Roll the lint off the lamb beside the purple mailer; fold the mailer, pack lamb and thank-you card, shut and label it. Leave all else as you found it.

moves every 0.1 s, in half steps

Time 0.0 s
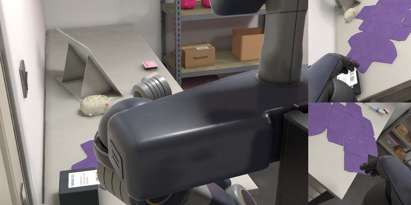C525 R569655508500600500465500594096t515488623i521606624m504606625r487607622l472604602e631653454 L491646487500600500535500406096t515512623i521394624m504394625r487393622l472396602e537647421

R498498498 L498500498
E491501
E468504
E435507
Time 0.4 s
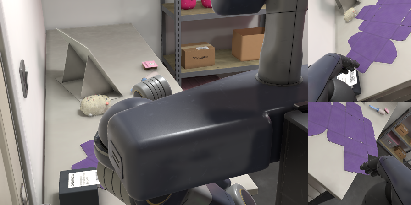C525 R569655508500600500465500594096t515488623i521606624m504606625r487607622l472604602e631653454 L491646487500600500535500406096t515512623i521394624m504394625r487393622l472396602e537647421

E402511
E378514
E367515
L499498496 E370515
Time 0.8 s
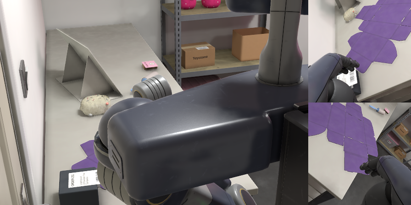C525 R569655508500600500465500594096t515488623i521606624m504606625r487607622l472604602e631653454 L491646487500600500535500406096t515512623i521394624m504394625r487393622l472396602e537647421

E387513
E417510
hold
hold
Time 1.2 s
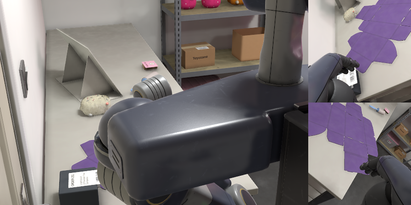C525 R569655508500600500465500594096t515488623i521606624m504606625r487607622l472604602e631653454 L492646487500600500535500406096t515512623i521394624m504394625r487393622l472396602e537647421

hold
hold
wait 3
E503500
E520500
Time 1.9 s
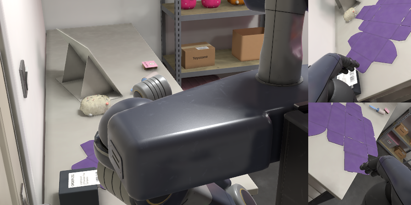C525 R569655508500600500465500594096t515488623i521606624m504606625r487607622l472604602e631653454 L492646487500600500535500406096t515512623i521394624m504394625r487393622l472396602e537647421

E549500
E583500
E613500
E633500
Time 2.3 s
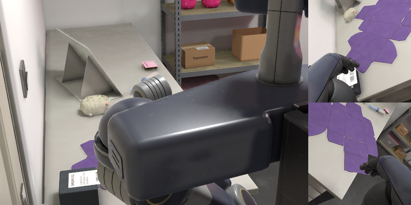C525 R569655508500600500465500594096t515488623i521606624m504606625r487607622l472604602e631653454 L492646487500600500535500406096t515512623i521394624m504394625r487393622l472396602e537647421

E642500
E637500
E620500
E592500
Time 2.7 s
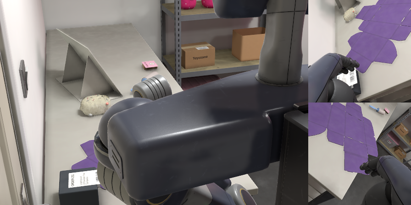C525 R569655508500600500465500594096t515488623i521606624m504606625r487607622l472604602e631653454 L491646487500600500535500406096t515512623i521394624m504394625r487393622l472396602e537647421

E556500
hold
hold
hold
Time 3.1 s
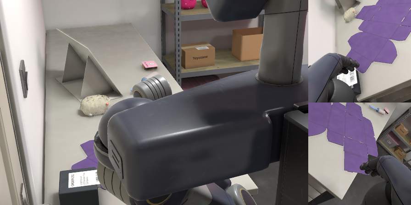C525 R569655508500600500465500594096t515488623i521606624m504606625r487607622l472604602e631653454 L491646487500600500535500406096t515512623i521394624m504394625r487393622l472396602e537647421

hold
hold
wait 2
B500494500
B501483500
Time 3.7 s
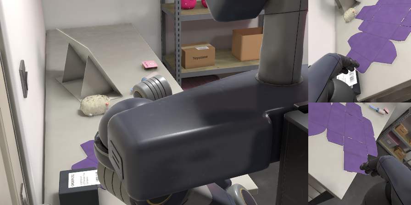C525 R570655508500600500465500594096t515488623i521606624m504606625r487607622l472604602e632653454 L492646487500600500535500406096t515512623i521394624m504394625r487393622l472396602e538647421

B502471500
R510502502 B503460500
B504451500
B504446500
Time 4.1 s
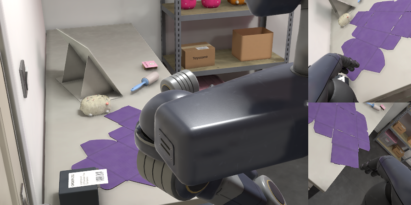C525 R588655516500600500465500594096t515488623i521606624m504606625r487607622l472604602e647653461 L510646495500600500535500406096t515512623i521394624m504394625r487393622l472396602e553647428

B504445500
B503447500
B503452500
B503459499
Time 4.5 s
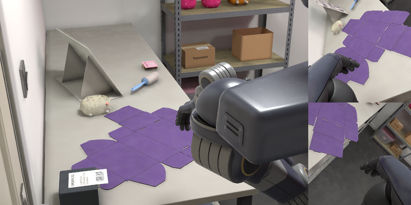C525 R609655526500600500465500594096t515488623i521606624m504606625r487607622l472604602e669653471 L532646505500600500535500406096t515512623i521394624m504394625r487393622l472396602e575647438

B502468499
B501480500
B500492501
B500497503
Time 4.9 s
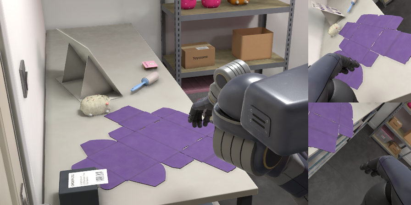C525 R616655529500600500465500594096t515488623i521606624m504606625r487607622l472604602e678653475 L538646508500600500535500406096t515512623i521394624m504394625r487393622l472396602e584647442

B501493509
B502487516
B502480523
B502474528
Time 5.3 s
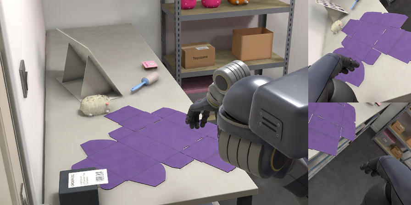C525 R614655531500600500461500592096t515488623i521606624m504606625r487607622l472604602e679653481 L537646507500600500539500408096t515512623i521394624m504394625r487393622l472396602e587647444

B503469534
B504465540
B505461546
B505457551
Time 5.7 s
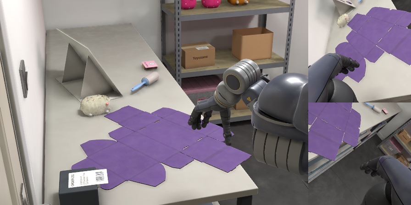C525 R613655540500600500450500587096t515488623i521606624m504606625r487607622l472604602e683653498 L540646507500600500550500414096t515512623i521394624m504394625r487393622l472396602e596647450

B506452556
B507448560
B507445564
B508443567
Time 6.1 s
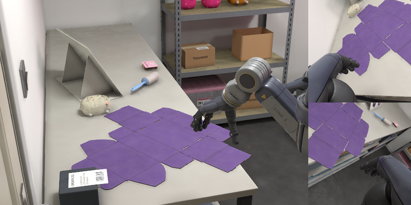C525 R607655554500600500433500574096t515488623i521606624m504606625r487607622l472604602e685653524 L543646506500600500567500426096t515512623i521394624m504394625r487393622l472396602e608647461

B508441570
B509439572
B509437574
B509435575
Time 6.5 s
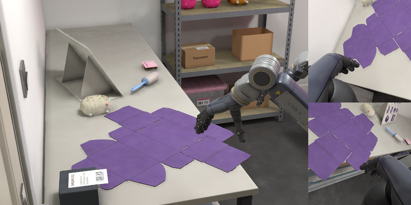C525 R597655568500600500418500557096t515488623i521606624m504606625r487607622l472604602e680653555 L545646506500600500582500443096t515512623i521394624m504394625r487393622l472396602e619647477

B509435575
B509435575
B509436575
L498500496 B509437574
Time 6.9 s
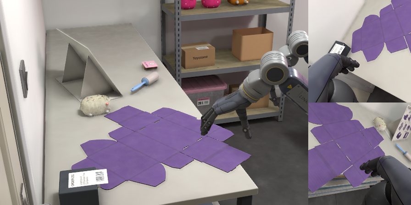C525 R587655578500600500408500539096t515488623i521606624m504606625r487607622l472604602e669653586 L549646508500600500592500461096t515512623i521394624m504394625r487393622l472396602e627647496

B509438573
B509440570
B508442567
B507445564
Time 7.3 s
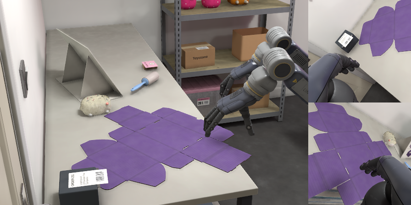C525 R573655586500600500402500518096t515488623i521606624m504606625r487607622l472604602e651653612 L551646509500600500598500482096t515512623i521394624m504394625r487393622l472396602e630647514

B507448561
B506452556
B505456551
B505461547
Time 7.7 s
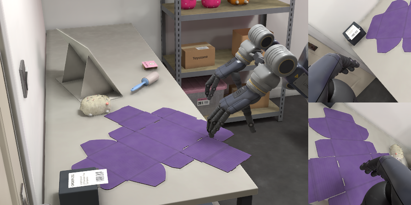C525 R561655590500600500400500501096t515488623i521606624m504606625r487607622l472604602e633653629 L552646511500600500600500499096t515512623i521394624m504394625r487393622l472396602e630647530

B504465542
B503469535
B502474529
B502480523
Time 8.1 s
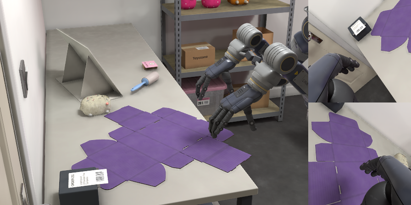C525 R553655592500600500401500489096t515488623i521606624m504606625r487607622l472604602e620653639 L553646512500600500599500511096t515512623i521394624m504394625r487393622l472396602e628647540

B502486517
B501491510
hold
hold
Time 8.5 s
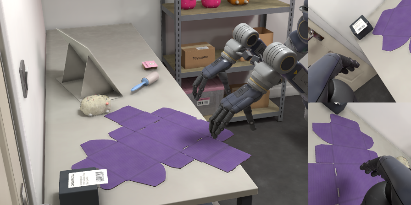C525 R550655592500600500401500486096t515488623i521606624m504606625r487607622l472604602e616653641 L554646512500600500599500514096t515512623i521394624m504394625r487393622l472396602e627647543

hold
L502498498
L496494501502500502500
L490486503501502506500e491500495
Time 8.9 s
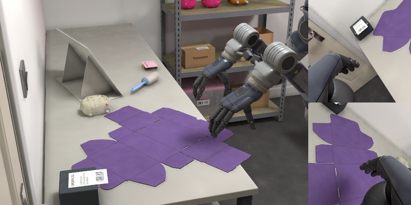C525 R550655592500600500401500486096t515488623i521606624m504606625r487607622l472604602e616653641 L553645512499600501599501514096t515512623i521394624m504394625r487393622l472396602e627646543

L483476504503502510500e483504490
L477468505506502515500e478502487
L471458506508504517500e472500482
L467448507507506521500e467500477
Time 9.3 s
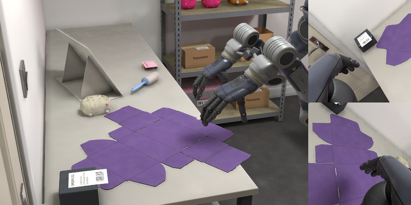C525 R550655592500600500401500486096t515488623i521606624m504606625r487607622l472604602e616653641 L546637514488599505599512512096t515512623i521394624m504394625r487393622l472396602e623647540

L464440509507508523500e461502472
L464434513507510525500e458504466
L466430515506512527500e457504460
L469428518504514527500e456504453
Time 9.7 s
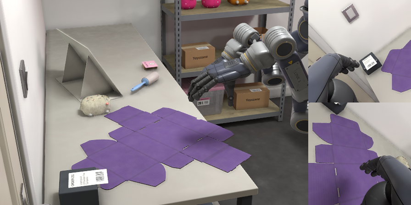C525 R550655592500600500401500486096t515488623i521606624m504606625r487607622l472604602e616653641 L538624517472595510596528506096t515512623i521394624m504394625r487393622l472396602e614647532

L475430521503516525500e455502447
L479436523503518525500e458502442
L484444528501520522500e461504436
L490454529497520518500e460502428
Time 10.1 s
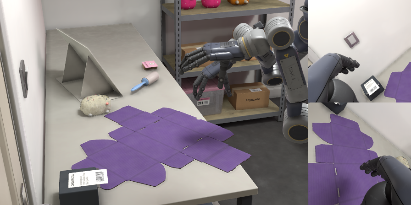C525 R550655592500600500401500486096t515488623i521606624m504606625r487607622l472604602e616653641 L532609524456588515588546491096t515512623i521394624m504394625r487393622l472396602e604648520

L496464528496522514500e463500422
L501476524495522509500e469496419
L505486519493520507500e473494417
L508496513489516505500e478492414
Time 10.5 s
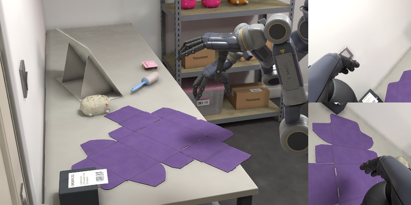C525 R550655592500600500401500486096t515488623i521606624m504606625r487607622l472604602e616653641 L531604529453586517583550475096t515512623i521394624m504394625r487393622l472396602e596647502

L509510509488514500500e482490411
L510524503489514494500e491488410
L512540498487514490500e498490411
L515552492488512486500e506490414
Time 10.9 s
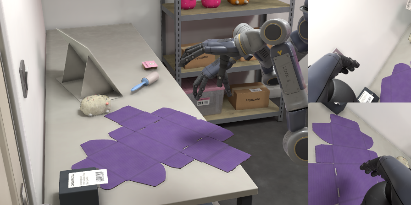C525 R550655592500600500401500486096t515488623i521606624m504606625r487607622l472604602e616653641 L534612530459590512582543462096t515512623i521394624m504394625r487393622l472396602e594644482

L518560486488508482500e511488419
L521566481489506480500e515486423
L524570475489506476500e518488428
L524570473491504475500e521488436
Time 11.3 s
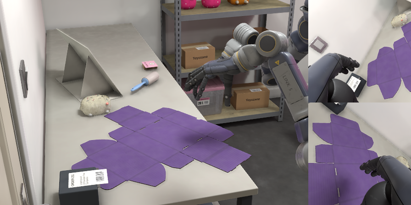C525 R550655592500600500401500486096t515488623i521606624m504606625r487607622l472604602e616653641 L538627525475597506586525455096t515512623i521394624m504394625r487393622l472396602e597642465

L526566471493500477500e522488443
L526562471493498477500e523490449
L526554473495498479500e522490459
L524546475497498481500e519492464
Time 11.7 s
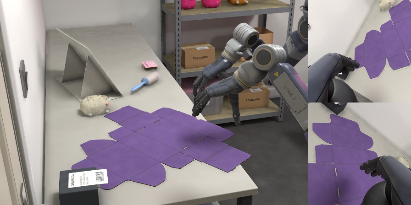C525 R550655592500600500401500486096t515488623i521606624m504606625r487607622l472604602e617653641 L544641519491600501589509455096t515512623i521394624m504394625r487393622l472396602e603640454

L523538479498498484500e516494472
L519528482498498488500e513494480
L512518488497500492500e508494487
L507510495499500496500e503496492
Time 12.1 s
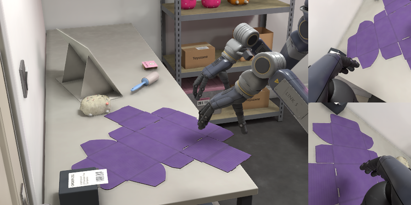C525 R550655592500600500401500486096t515488623i521606624m504606625r487607622l472604602e616653641 L548647516500600500590500456096t515512623i521394624m504394625r487393622l472396602e606639449

L504502499
hold
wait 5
L504498499
hold
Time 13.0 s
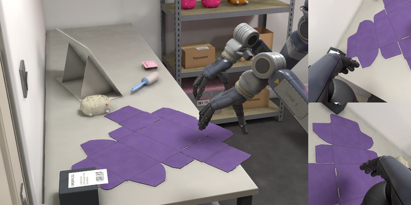C525 R550655592500600500401500486096t515488623i521606624m504606625r487607622l472604602e616653641 L548647516500600500590500456096t515512623i521394624m504394625r487393622l472396602e606638448

hold
hold
B501498500
B502493499
B503487498
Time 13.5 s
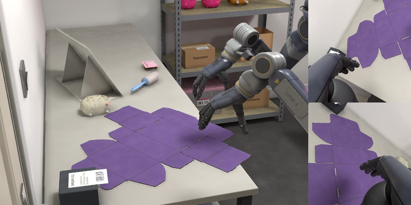C525 R550655593500600500401500486096t515488623i521606624m504606625r487607622l472604602e616653642 L548647516500600500590500456096t515512623i521394624m504394625r487393622l472396602e605638450

B505482497
B506476496
B508471495
B509466495
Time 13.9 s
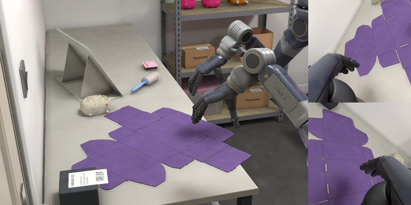C525 R546655604500600500401500487096t515488623i521606624m504606625r487607622l472604602e613653653 L543647527500600500589500455096t515512623i521394624m504394625r487393622l472396602e600638460

B511461494
B512456493
L502498504 B513452492
B513448491
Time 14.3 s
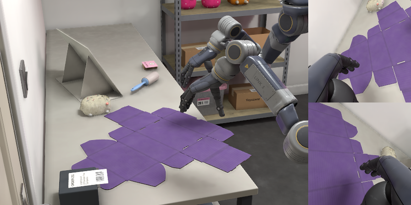C525 R541655621500600500401500489096t515488623i521606624m504606625r487607622l472604602e607653672 L536647545500600500588500453096t515512623i521394624m504394625r487393622l472396602e591638480

B514444490
B515441490
B516438490
B517435489
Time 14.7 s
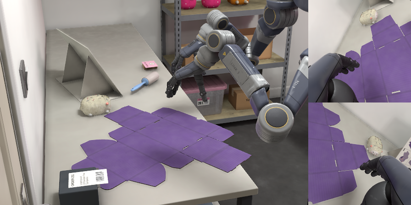C525 R532655653500600500400500492096t515488623i521606624m504606625r487607622l472604602e601653699 L525647577500600500587500450096t515512623i521394624m504394625r487393622l472396602e578638507

B518433488
B518432488
B518431489
B518431489
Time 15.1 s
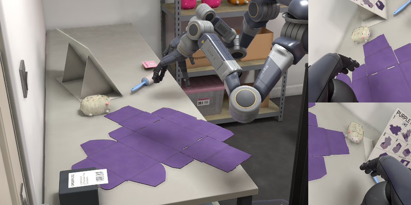C525 R525655683500600500400500496096t515488623i521606624m504606625r487607622l472604602e595653730 L515647607500600500585500448096t515512623i521394624m504394625r487393622l472396602e565638539

B518431488
B518431488
B518431489
B517432489
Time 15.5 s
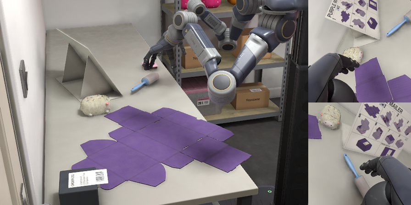C525 R517655722500600500400500500096t515488623i521606624m504606625r487607622l472604602e589653762 L505647646500600500583500444096t515512623i521394624m504394625r487393622l472396602e553638572

B517435489
B517437489
B516440490
B515443490
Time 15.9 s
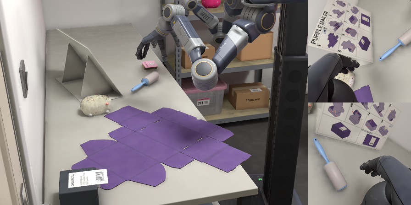C525 R512655754500600500400500503096t515488623i521606624m504606625r487607622l472604602e585653791 L497647679500600500581500442096t515512623i521394624m504394625r487393622l472396602e543638603

B514446491
B513450492
B512454492
B511459493
